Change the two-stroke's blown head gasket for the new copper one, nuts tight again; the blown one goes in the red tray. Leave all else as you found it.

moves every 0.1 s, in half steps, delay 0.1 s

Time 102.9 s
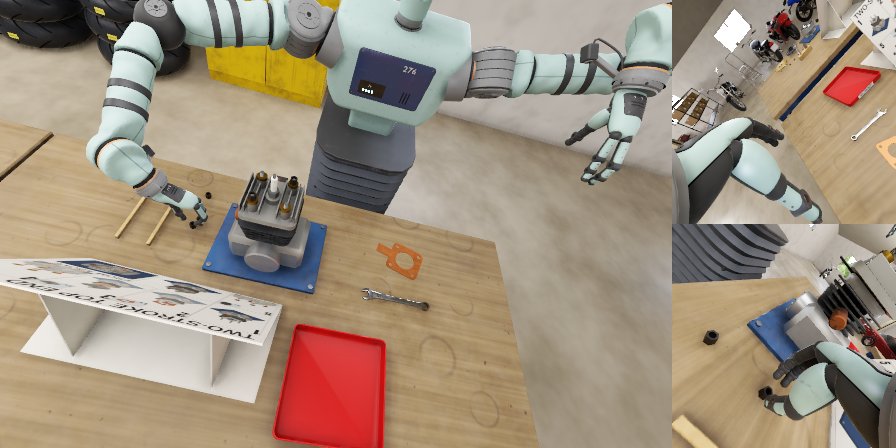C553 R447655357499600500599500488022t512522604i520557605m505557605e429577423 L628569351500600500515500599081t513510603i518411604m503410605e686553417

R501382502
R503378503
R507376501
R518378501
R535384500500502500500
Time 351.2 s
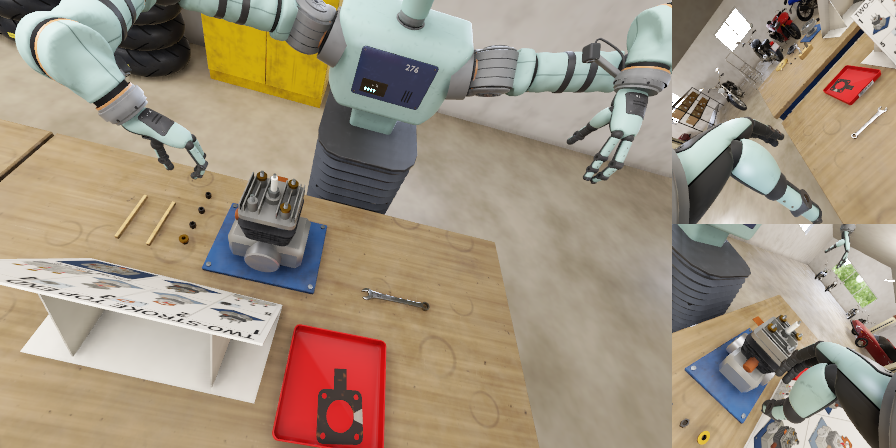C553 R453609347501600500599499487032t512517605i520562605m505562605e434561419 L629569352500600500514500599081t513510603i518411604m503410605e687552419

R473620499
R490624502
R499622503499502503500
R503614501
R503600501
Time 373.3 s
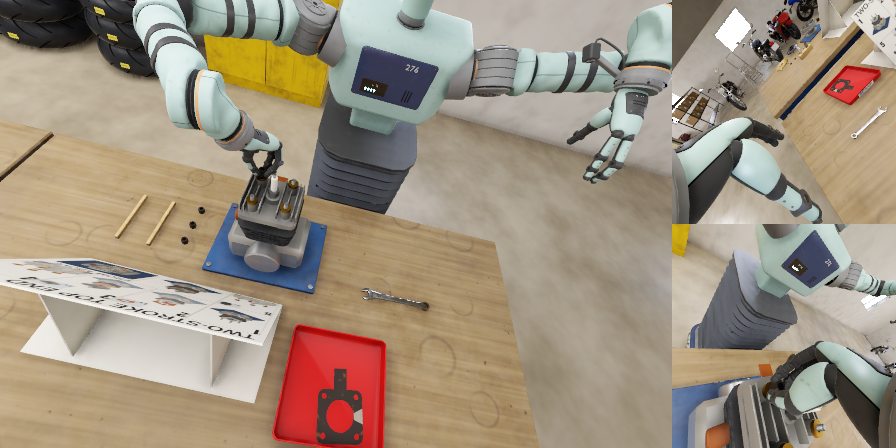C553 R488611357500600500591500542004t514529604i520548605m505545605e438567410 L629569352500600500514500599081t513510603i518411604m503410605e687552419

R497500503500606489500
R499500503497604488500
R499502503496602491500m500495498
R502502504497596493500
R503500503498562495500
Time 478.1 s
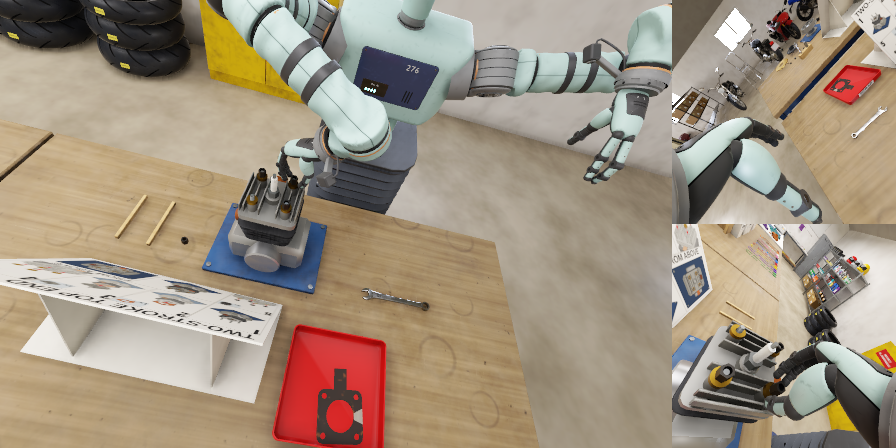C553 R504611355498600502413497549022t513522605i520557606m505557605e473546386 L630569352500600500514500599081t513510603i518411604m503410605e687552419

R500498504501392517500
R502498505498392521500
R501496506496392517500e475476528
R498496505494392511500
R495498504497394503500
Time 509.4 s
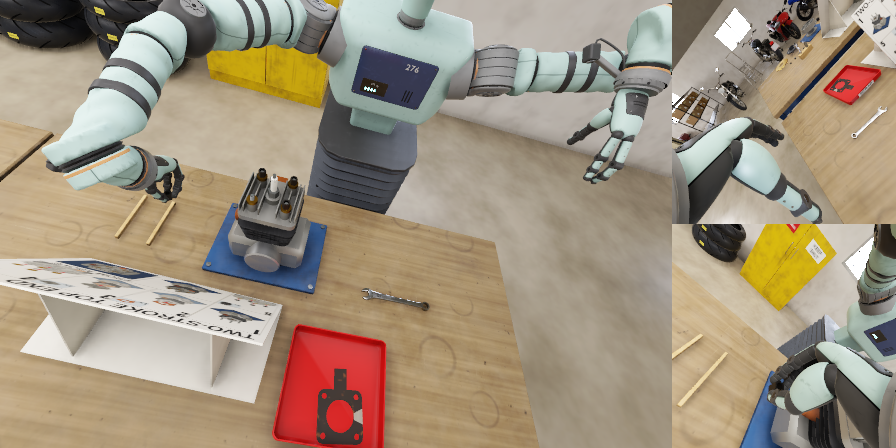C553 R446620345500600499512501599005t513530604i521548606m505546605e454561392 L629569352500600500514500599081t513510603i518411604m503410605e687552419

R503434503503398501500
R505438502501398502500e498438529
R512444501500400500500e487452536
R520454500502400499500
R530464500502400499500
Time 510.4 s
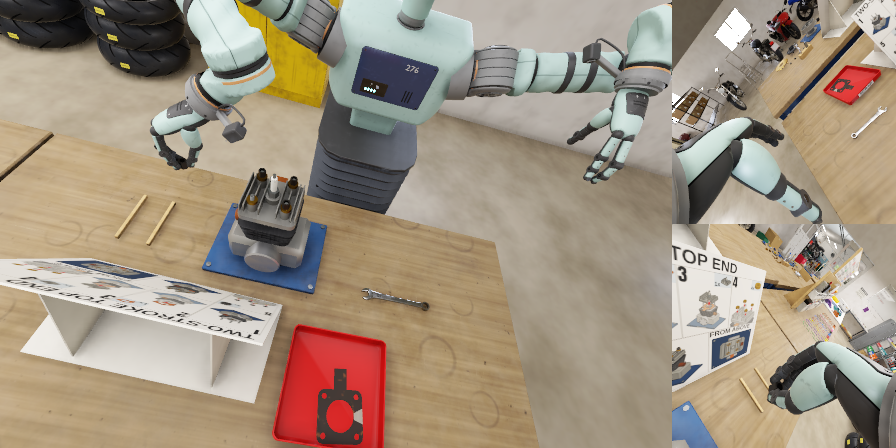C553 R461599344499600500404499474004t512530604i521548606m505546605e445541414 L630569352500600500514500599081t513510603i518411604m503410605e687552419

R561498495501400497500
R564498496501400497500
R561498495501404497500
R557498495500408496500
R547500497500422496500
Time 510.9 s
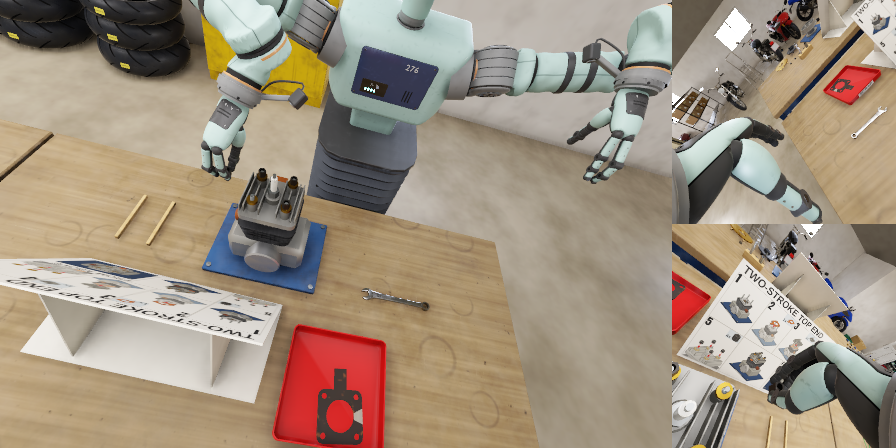C553 R477599342498600501458500409004t512530604i521548606m504546605e440544420 L629569352500600500514500599081t513510603i518411604m503410605e687552419

R536504497501440497500
R522520499501464497500
R509536500500484496500
R503538501501494497500
R500528500
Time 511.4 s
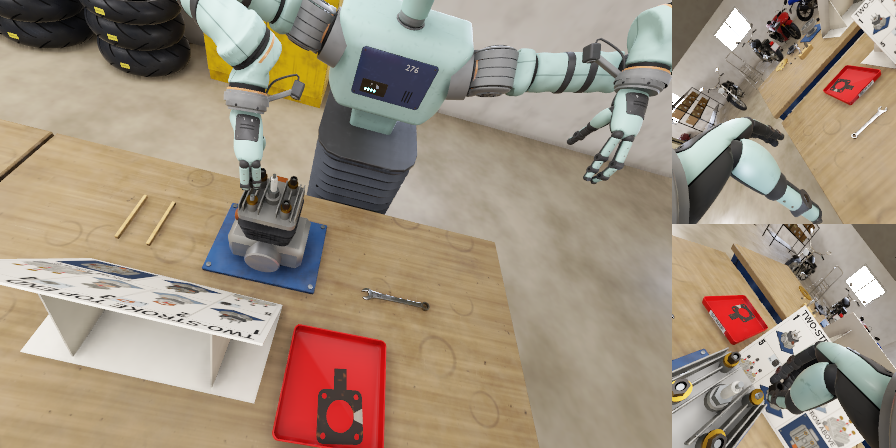C553 R486605341499600501506501400004t512530604i521548606m504546605e437549421 L629569352500600500514500599081t513510603i518411604m503410605e687552419

R498514501
R499502503
hold
hold
R499500503
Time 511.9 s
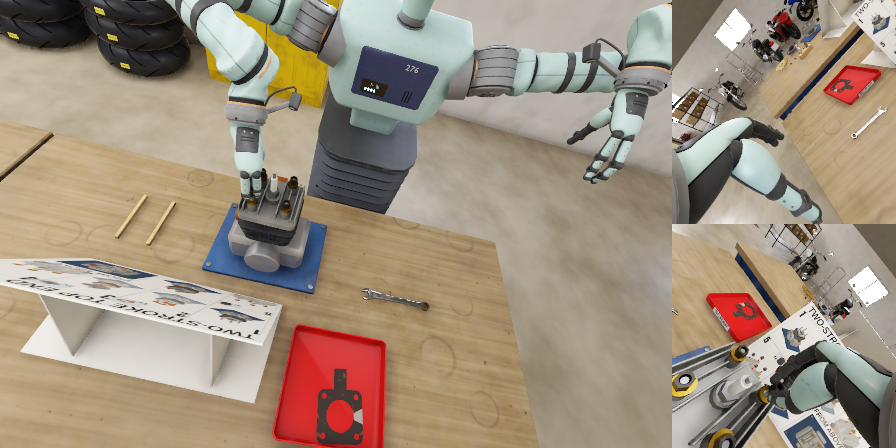C553 R486608341500600501507501400004t512530604i521548606m504546605e437550420 L629569352500600500514500599081t513510603i518411604m503410605e687552419

R497504503
R499504503497500499500
R501504502
R499504503500500500500
R499506503
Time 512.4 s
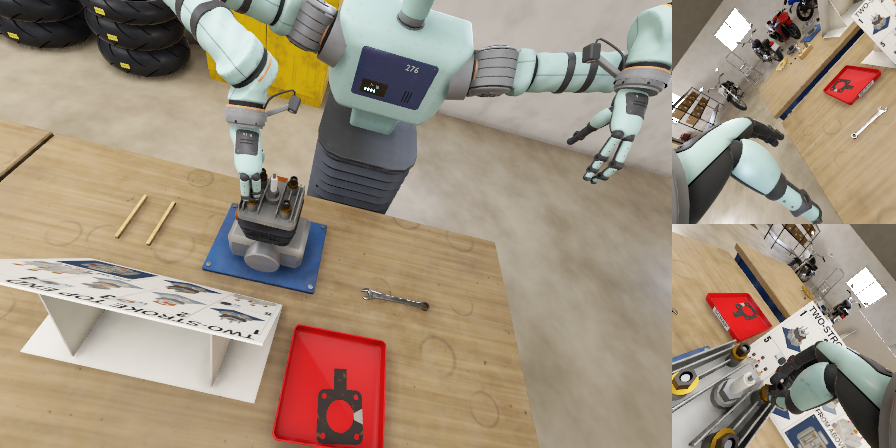C553 R486610341500600501506501400004t512530604i521548606m504546605e437551420 L629569352500600500514500599081t513510603i518411604m503410605e687552419

R501506502
R501504502
R501502502
R501502502500502500500
R501502502500516500500
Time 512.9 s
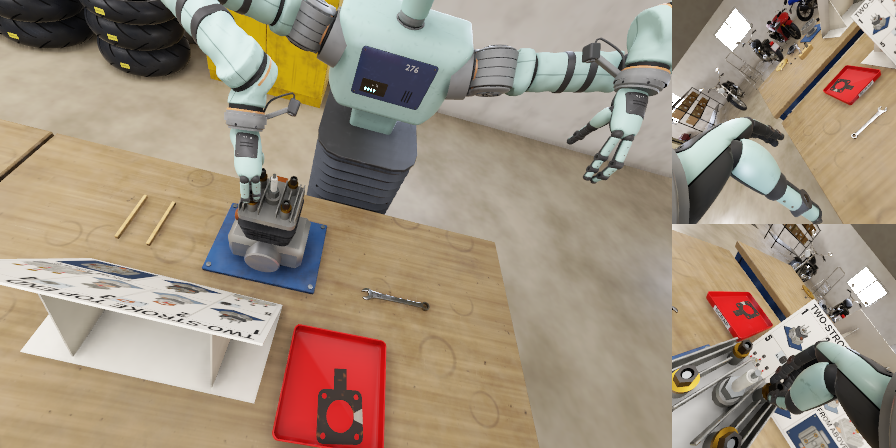C553 R486611341500600501506501400005t512529605i520547606m504546605e437551420 L629569353500600500514500599081t513510603i518411604m503410605e687552419

R501502502502532499500
R501502502504548498500
R500502500504564500500
R500502500504584498500e541480445
R500502500504598498500t504511496
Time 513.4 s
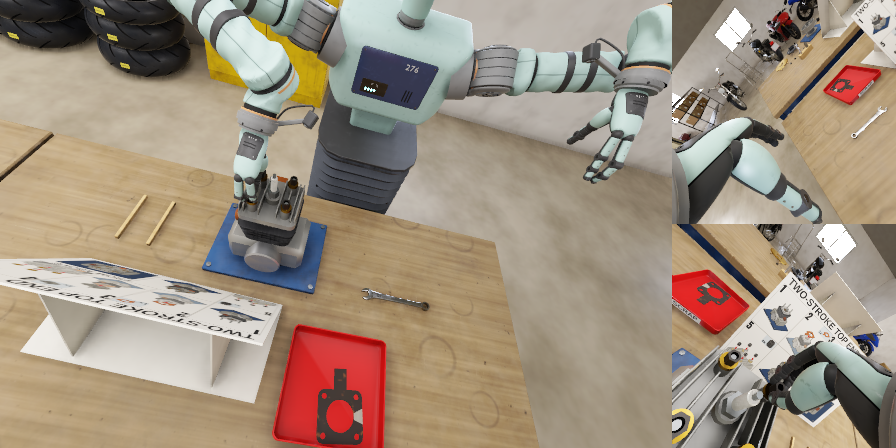C553 R486611341502600503463503407004t511529604i520547605m504546605e440550414 L629569353500600500514500599081t513510603i518411604m503410605e687552419

R498502501504604498500
R499502503500606500500
R501500502500606504500
R501500502501604506500
R501500502501604506500
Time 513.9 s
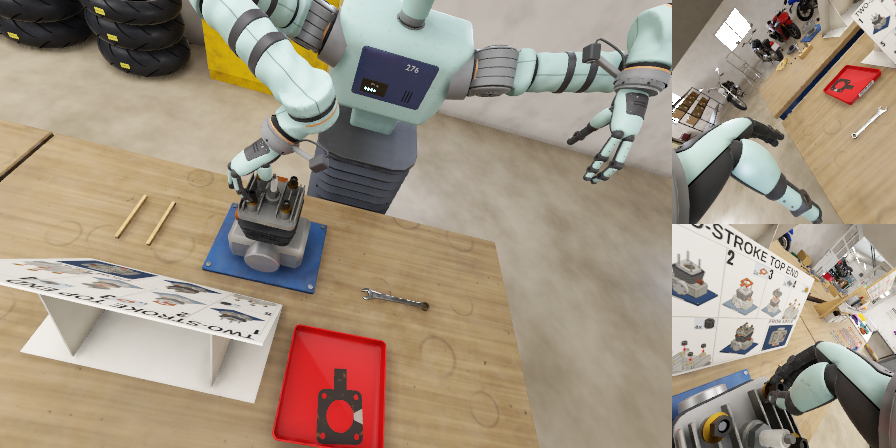C553 R486611341504600501401504490004t512529604i520547605m504546605e459545395 L630569352500600500514500599081t513510603i518411604m503410605e687552419

R501500502501606506500
R501502502500604504500
R499502503502604504500
R499500503503604503500
R499500503503606503500
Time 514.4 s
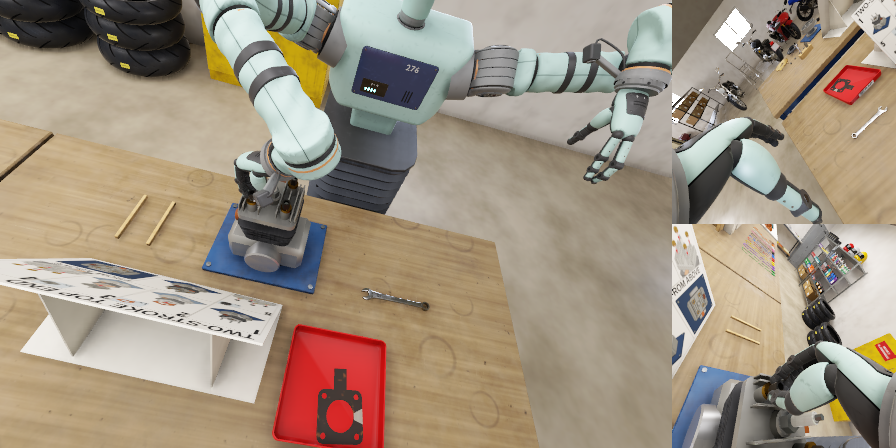C553 R486611341500600500431500572004t513530604i521547606m504546605e469548387 L630569352500600500514500599081t513510603i518411604m503410605e687552419

R498502501503604503500
R498502501505604502500
R498500501508604499500
R498502501509604496500
R499502503507606497500t500510497
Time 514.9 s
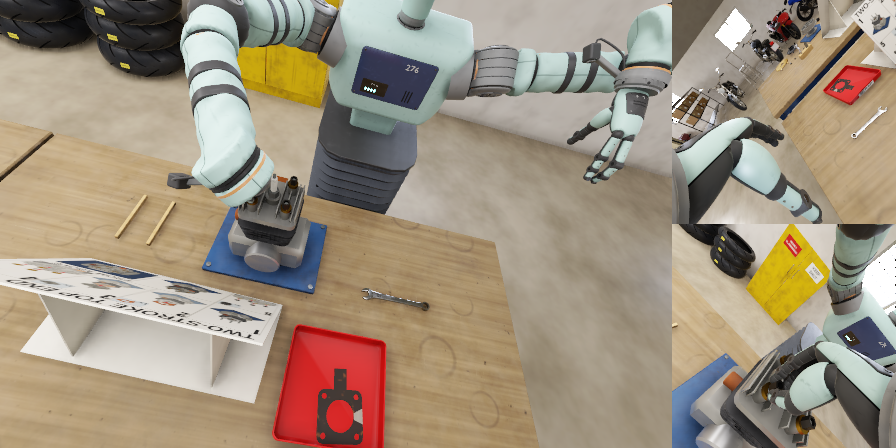C553 R486611341502600506523494597004t514530604i521548606m504546605e468558384 L630569352500600500514500599081t513510603i518411604m503410605e687552419

R498502505505606498500
R498502505501604497500e416584557
R500502504498604501500
R500500504497606503500
R502500504496608506500
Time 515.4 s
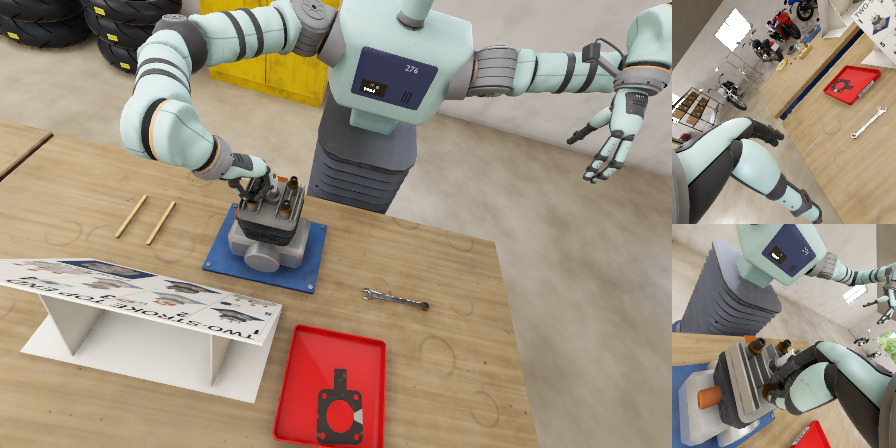C553 R486611341505600502597494523004t512529604i521547606m504545605e443581401 L629569353500600500514500599081t513510603i518411604m503410605e687553419

R502500504499606507500
R501500502502606504500e463524564
R501500502501606502500
R501500502500596500500
R503500501499558498500
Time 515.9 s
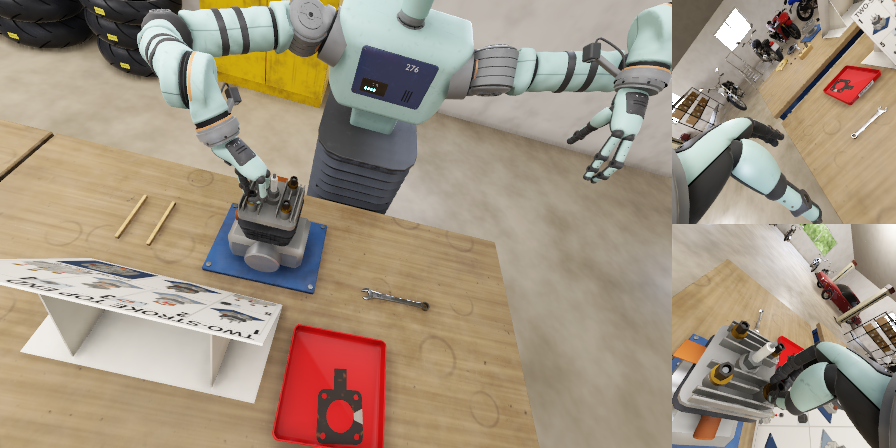C553 R486611341500600500573500432004t512529604i521547605m504546605e433585417 L629569353500600500514500599081t513510603i518411604m503410605e687552419

R501500502499520498500
R501500502
Rt503512496i498494498
Rt502509498i499496499m500497499
R501498502t501503499i500499499m500499499
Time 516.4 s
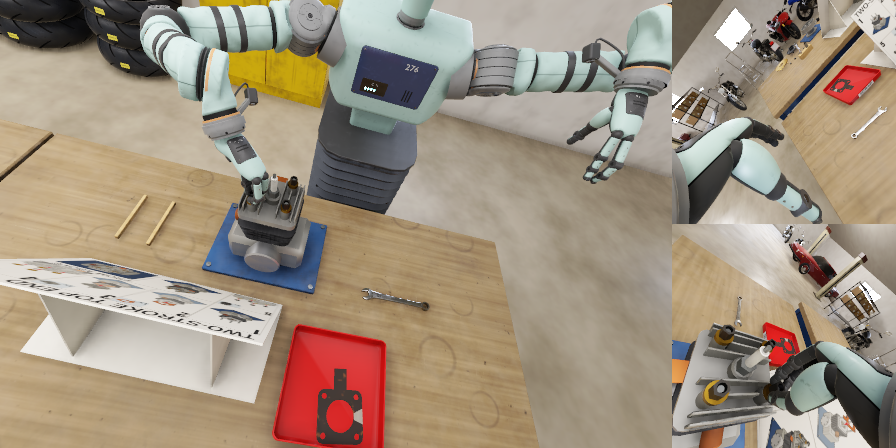C553 R486611341501600499567499425004t512529604i520547605m504545605e432585418 L629569352500600500514500599081t513510603i518411604m503410605e687552419

R501496502t500499500i500500499m500501500
R501496502500498500500t500499500i500501500m500501500
R501496502500494500500t500498500i500502500m500502500
R501496502500484500500t500498500i500503500m500503500
R501498502499470498500t500495500i500507500m500508500
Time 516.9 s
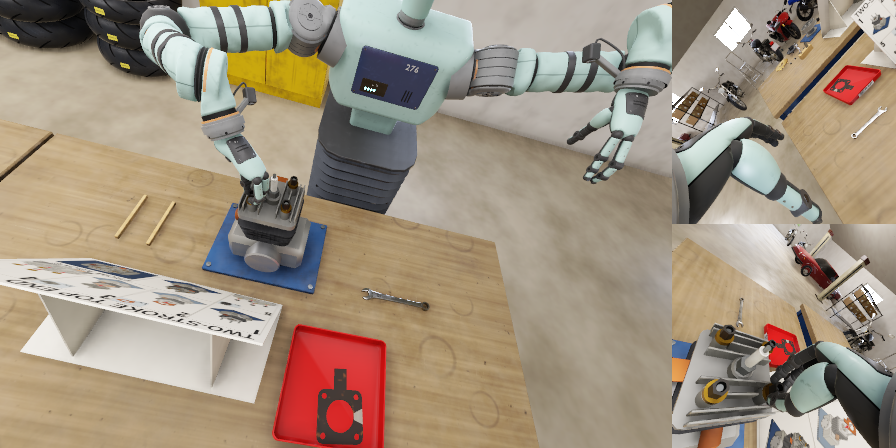C553 R486611341501600499570499428009t512526605i521549605m504547605e432585418 L629569352500600500514500599081t513510603i518411604m503410605e687552419

R499498503497438497500t501494500i499508500m500510500
R497498503495406493500t501497500m501507500
R496498502496392486500
R497498499499390483500
R499498498501392482500
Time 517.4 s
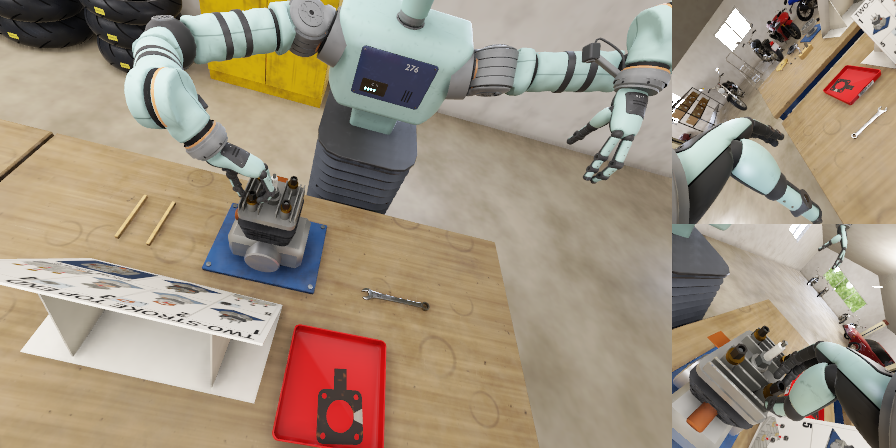C553 R486611341509600500600491497022t512522605i520557605m505557605e437585409 L629569352500600500514500599081t513510603i518411604m503410605e687552419

R500498500504394485500
R503496501505400491500
R504494500504408498500
R505494502498408505500
R505492502486400508500e600412458
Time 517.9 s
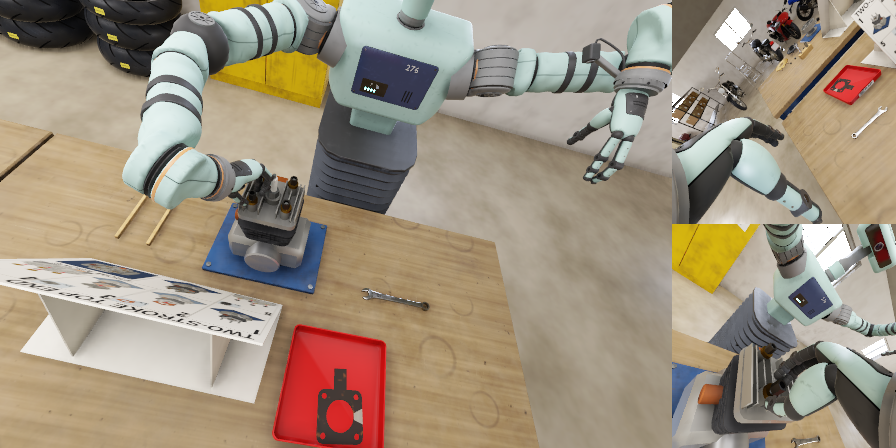C553 R486612341513598516558480579022t512522605i520557605m505557605e459571387 L629569352500600500514500599081t513510603i518411604m503410605e687552419

R502492504480394509500e579416481
R497494508479390507500e542436497
R495496509482390504500
R496496506487390499500
R498496505490390498500
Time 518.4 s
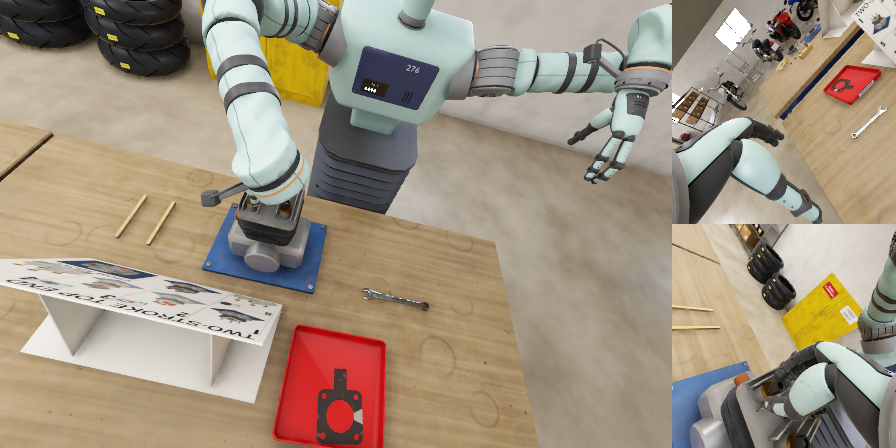C553 R486611341500600502452498588022t512522605i520557605m505557605e473549385 L630569352500600500514500599081t513510603i518411604m503410605e687552419

R500498504495390498500
R499496503497392497500
R496496502498392496500
R496498502498392496500
R497498503499392494500e441496545
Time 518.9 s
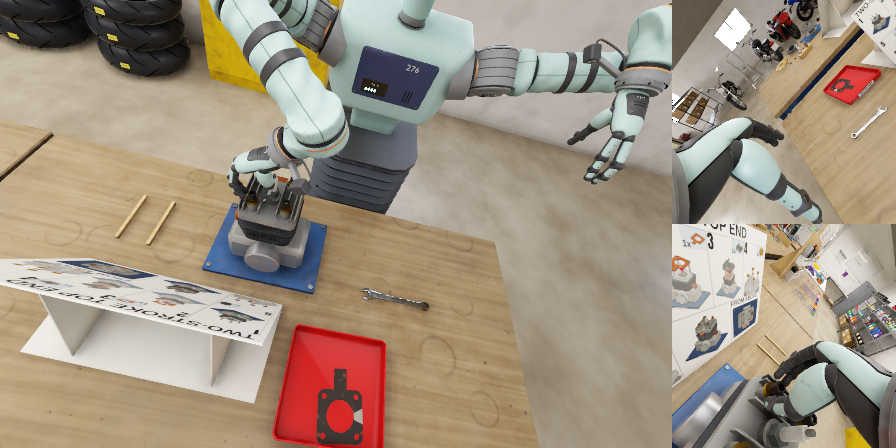C553 R486611341502600500400502500022t512522605i520557605m505557605e464540395 L630569352500600500514500599081t513510603i518411604m503410605e687552419

R497496503501392493500
R496496502500394496500
R498498501499394498500
R499498503496392502500
R499496503496414502500
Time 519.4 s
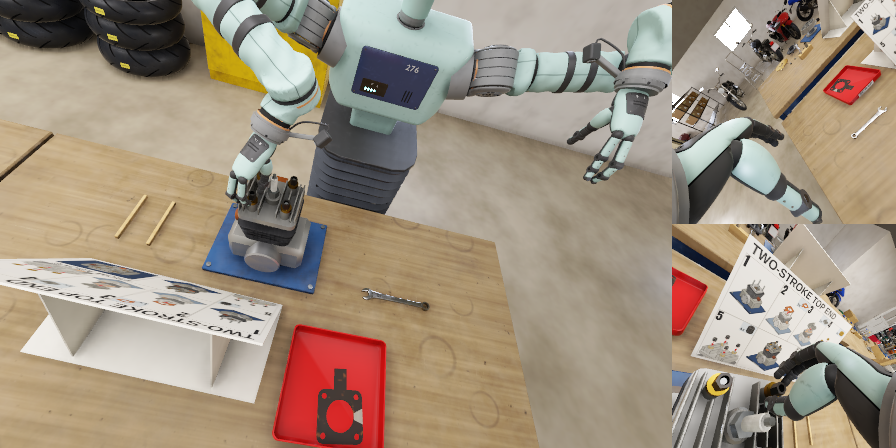C553 R487611341502600504442504418022t512522605i520557605m505557605e450541407 L630569352500600500514500599081t513510603i518411604m503410605e687552419

R496496502497458499500e472522525
hold
hold
hold
R499498503500498500500t500506500i500495500m500496500
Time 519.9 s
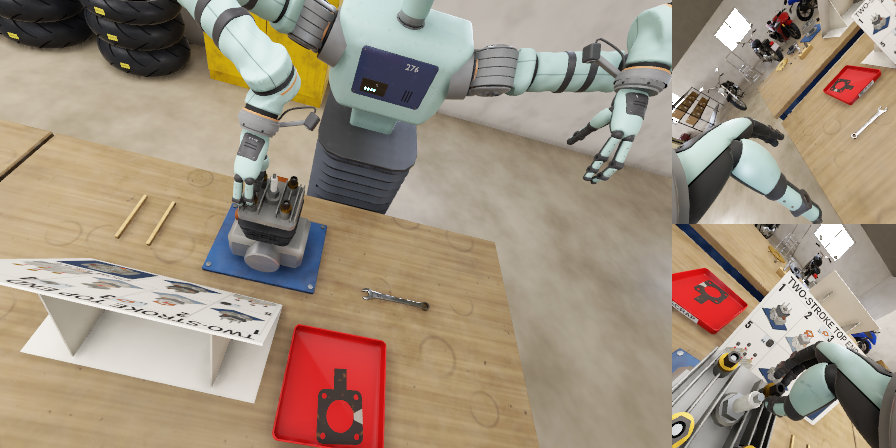C553 R486611341501600503469503405022t512522605i520557605m505557605e442545414 L630569352500600500514500599081t513510603i518411604m503410605e687552419

R499498503500494500500
Rt500506500i500495500m500496500
Rt500505500i500495500m500496500
R499498503500502500500t500505500i500495500m500496500
R498498501500506500500t500499500i500495500m500496501
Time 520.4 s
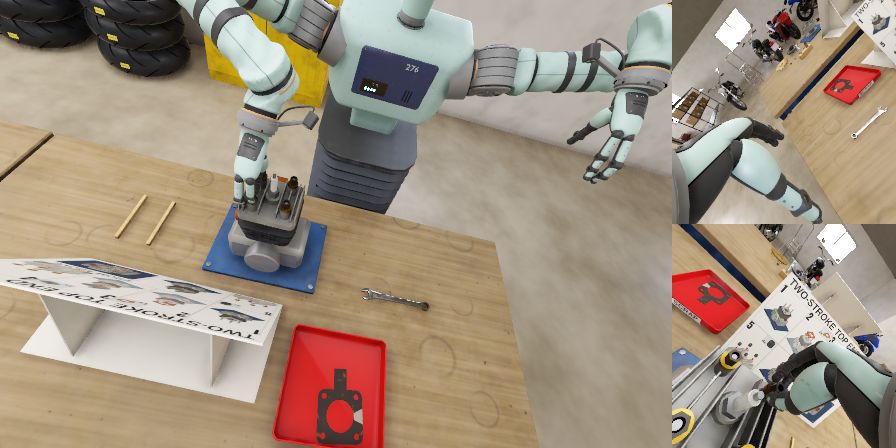C553 R486611341501600503471503404009t513528605i520550606m505551605e442546414 L629569352500600500514500599081t513510603i518411604m503410605e687552419

R498496501499516498500i500497500m500496500
R498498501501530497500t501506498i500498499m500499499
R499498503504560498500t501512496i499497498m500499498
R499498503504588498500t502516495i499496498m500498498
R501498502502600499500t502514496
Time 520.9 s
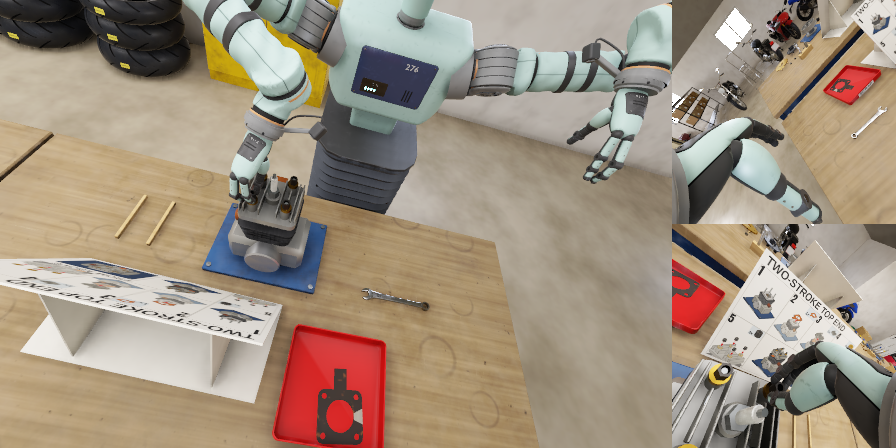C553 R486611341504600504439505421007t512528604i520548605m505549604e446544410 L629569352500600500514500599081t513510603i518411604m503410605e687552419

R500496500501604502500
R498496501500604504500t503511497i499495498m500497499
R499498503499604507500
R499498503501604506500t504512496
R498498501502604505500
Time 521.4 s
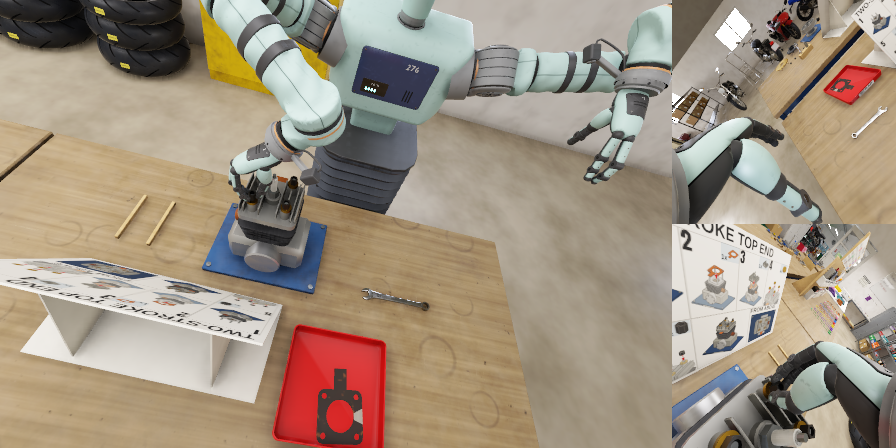C553 R486611341503600500402503518006t511530604i521549605m506549604e465543392 L630569352500600500514500599081t513510603i518411604m503410605e687552419

R498498501502602504500
R499498503502602504500
R497498503503604503500
R496498502503602503500t504511497i498493498m499496498
R497498503505602502500
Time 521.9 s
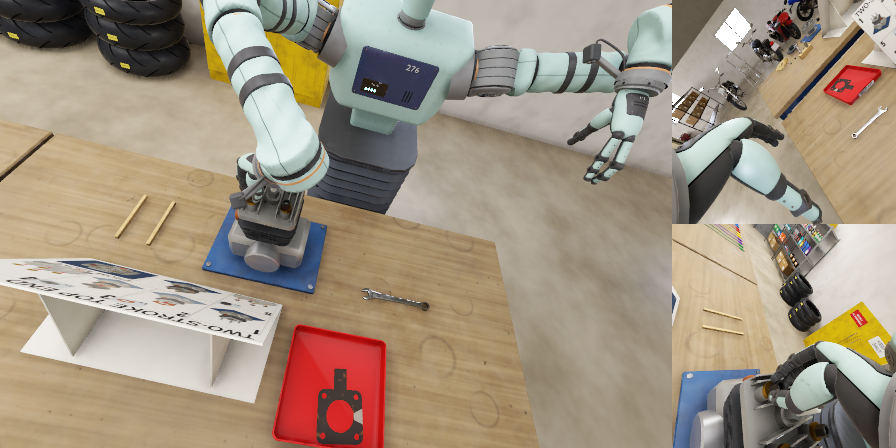C553 R486611341500600501453499588006t511530604i521549605m506549605e472548386 L630569352500600500514500599081t513510603i518411604m503410605e687552419

R497498503507602501500
R497498503508602499500
R497498503507602497500
R497500503507602495500e427568528
R496500506503602497500
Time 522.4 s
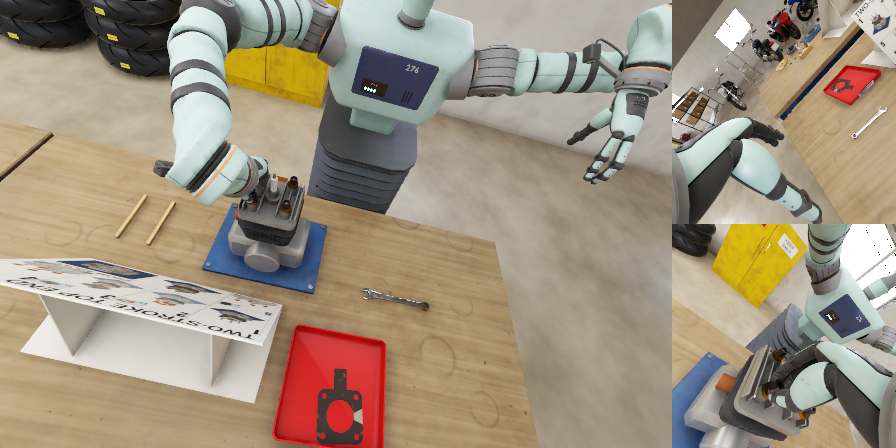C553 R486611341504600507547492588006t513530605i520550606m505548604e465560385 L629569352500600500514500599081t513510603i518411604m503410605e687552419

R496500506500604500500i498492497m500499499
R501498506496604502500
R501498506495604504500
R502498504498606505500
R503498503499604507500
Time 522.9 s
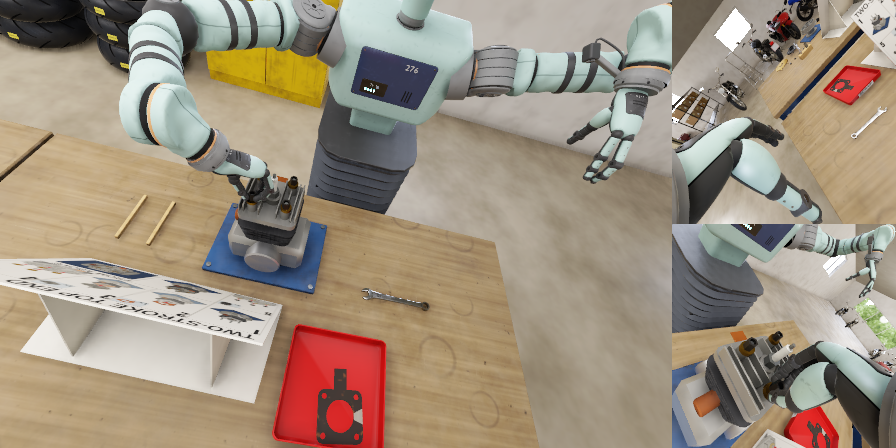C553 R486611341504600501600496498006t512530605i520549605m505548603e438574407 L629569353500600500514500599081t513510603i518411604m503410605e687552419

R503498503500604504500
R503498503499604503500
R503496503498594501500
R503496501497558499500
hold
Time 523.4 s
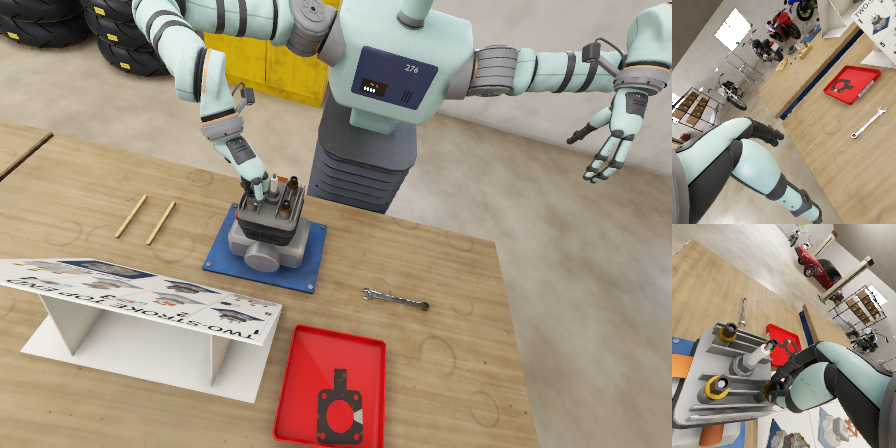C553 R486611341500600500566500425006t512530605i520549605m505548603e432571420 L629569353500600500514500599081t513510603i518411604m503410605e687552419

hold
Rt504512496m500499500
Rt503509497i499494498
Rt501503499i500498499m500499500
Rt500499500i500501500m500501500
R503498501500496500500t500499500i500502500m500502500
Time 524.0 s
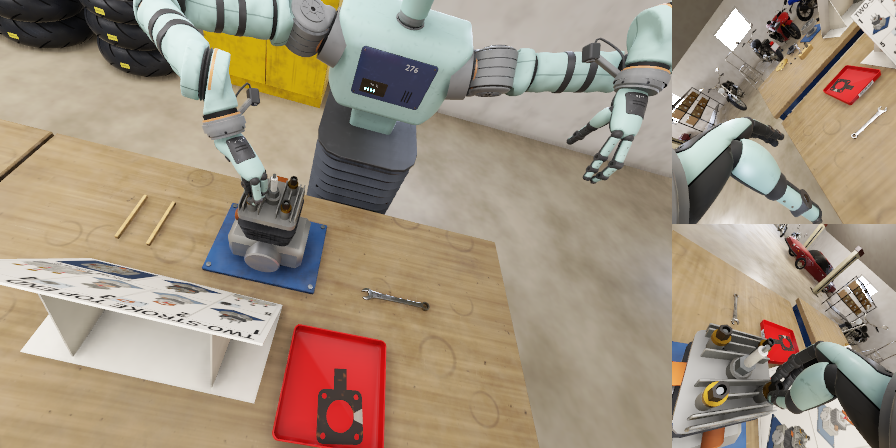C553 R486611341500600500563499423007t512529605i520549605m505548604e432570421 L629569352500600500514500599081t513510603i518411604m503410605e687552419

R503498501500494500500t500499500i500502500m500503500
R501496502497484499500t500499500i500503500m500503500
R502496504497468499500t501494499i500506500m500506500
R499498503499436498500t501494499m500506501
R496498502498406495500m500504501
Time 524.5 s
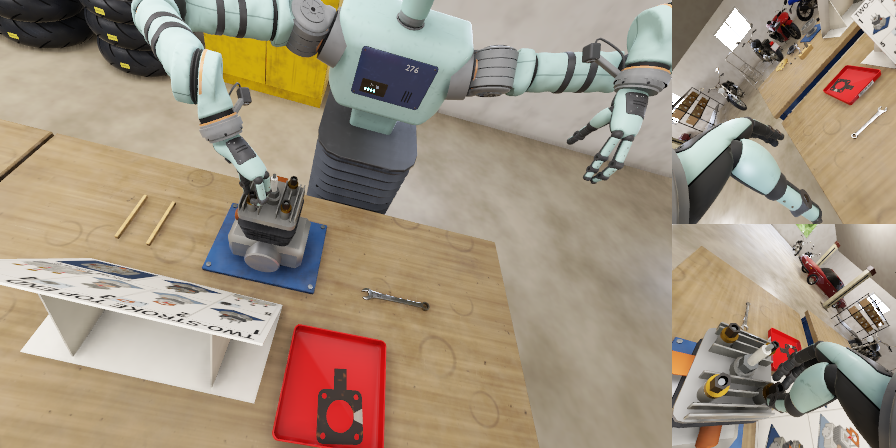C553 R486611341502600499583498445019t512523604i520555605m505554604e433572418 L629569353500600500514500599081t513510603i518411604m503410605e687552419

R498498501496394486500t500499500m501502501
R498498501496392482500
R498500501501392482500
R500500500504392485500
R502496499504400489500
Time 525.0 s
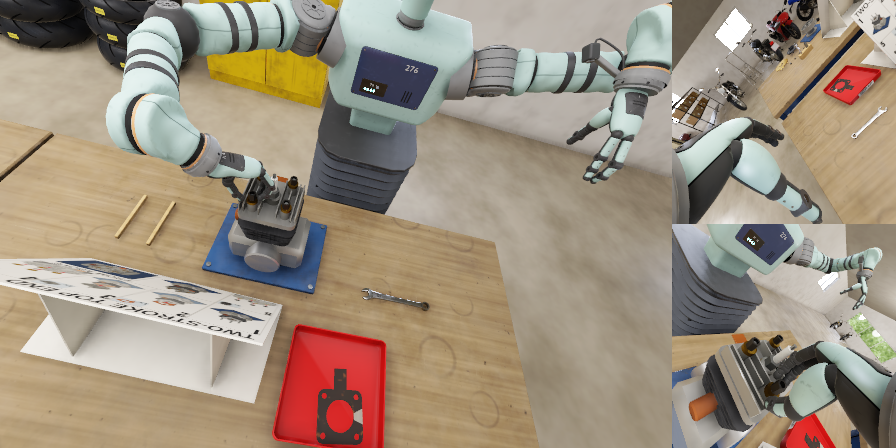C553 R485612341515599505593484533022t512522604i520557605m506556605e442575402 L629569352500600500514500599081t513510603i518411604m503410605e687552419

R504494500505408496500
R507494501500408504500
R507492501489400509500e610424452
R502492505482394510500e589420474
R500492509479392507500
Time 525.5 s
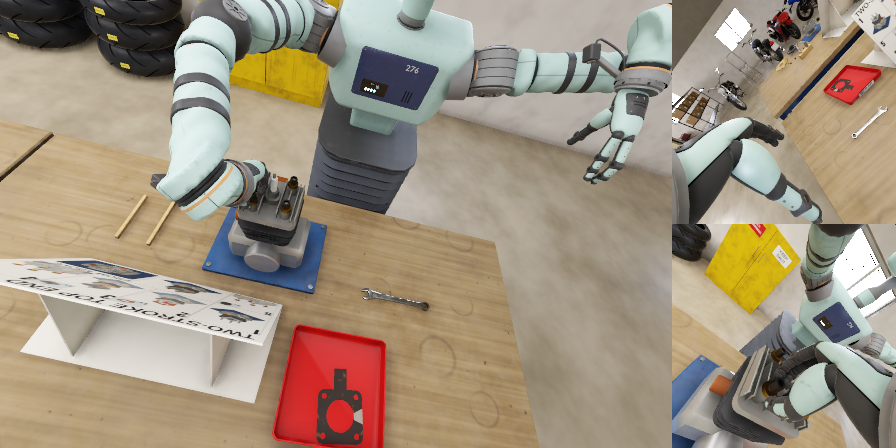C553 R487612341506599513527486595022t512522604i520557605m506556605e469561383 L630569352500600500514500599081t513510603i518411604m503410605e687552419

R497496508482390504500
R494496507485390500500
R495496504490392498500
R497496503494392496500
R499498503497392497500e469476529
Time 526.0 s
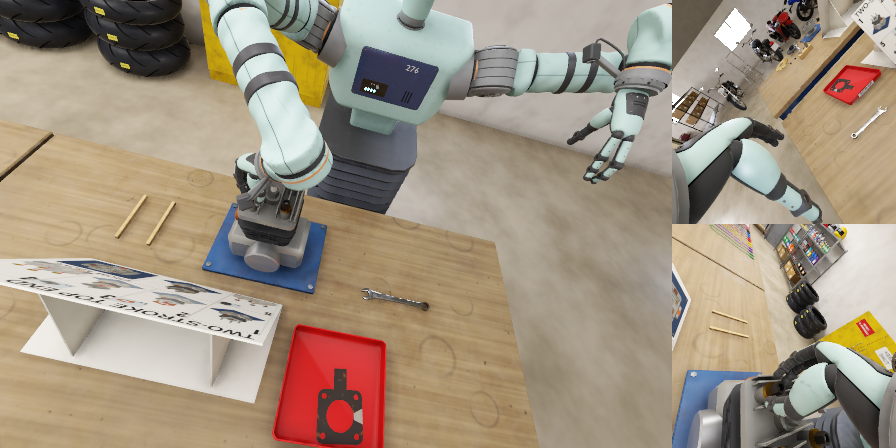C553 R486611341501600501423500564022t512522604i520557605m506556605e472544388 L630569352500600500514500599081t513510603i518411604m503410605e687552419

R499498503497394497500
R497496503498394495500
R497496503499392494500
R496496502500394496500
R498498501500394496500
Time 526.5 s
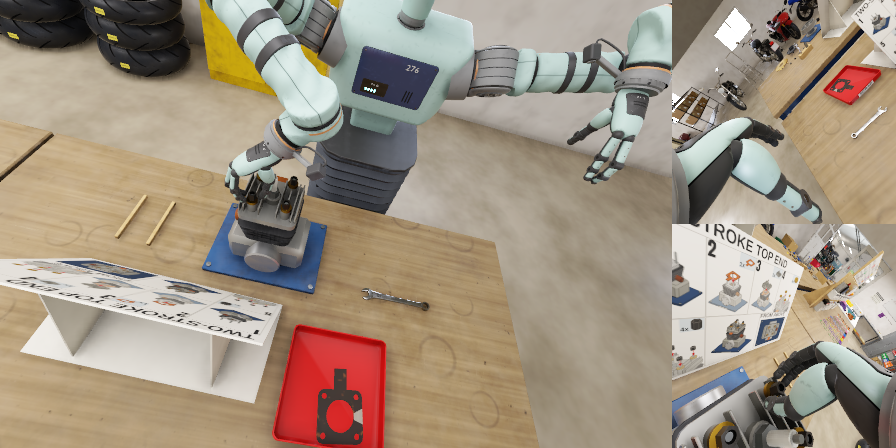C553 R486611341504600501404504474022t512522604i520557605m506556605e462540397 L630569352500600500514500599081t513510603i518411604m503410605e687552419

R499498503499394498500
R499498503498394501500
R499498503496394500500
R497498503496394500500
R495496502496418500500
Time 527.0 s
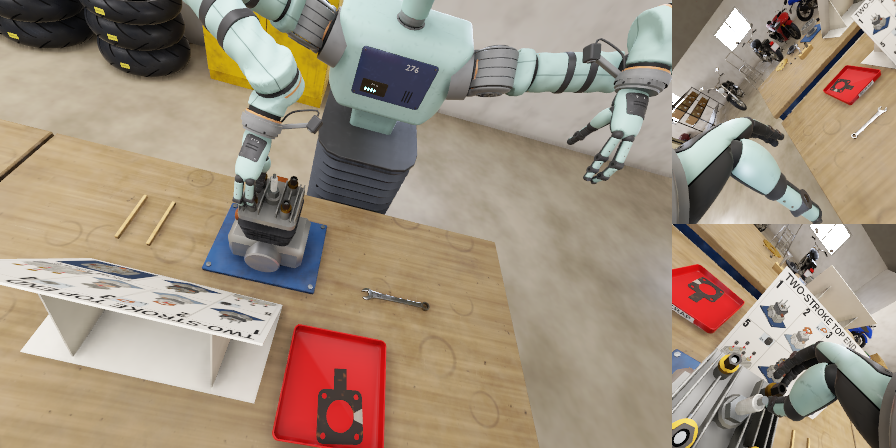C553 R487611341499600502484502401022t512522604i520557605m506556605e442545416 L629569352500600500514500599081t513510603i518411604m503410605e687552419

R494496501497462497500
hold
R500498500
hold
hold
